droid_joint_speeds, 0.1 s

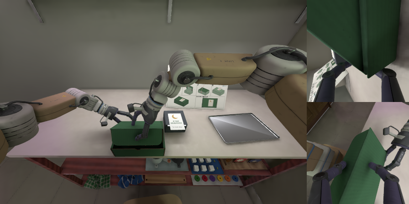R joints 106 11 -95 96 -55 16 167, 372 39 955, -4 50 -86, 96 25 10, 55, tips 0 -37 146, 0 35 147. L joints 85 17 -107 45 -40 57 39, 499 80 856, -14 -81 -57, 9 57 -82, 27, tips 0 22 146, 0 -21 147. Torso joints 445. Base. Head -6 40. Camera 111 -8 1324, 76 -8 -64, -11 -99 0

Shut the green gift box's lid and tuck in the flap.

[-0.15, -0.02, -0.10, -0.06, 0.09, -0.18, -0.18, 0.66, 0.000, 0.017, 0.001, 0.000, 0.007, -0.011, 0.00, 0.00, 0.00, -0.01, 0.00, 0.00, 0.00, 0.79, 0.000, 0.000, 0.000, 0.000, 0.000, 0.000, 0.000, 0.000, 0.000, 0.00, 0.00, 0.00]
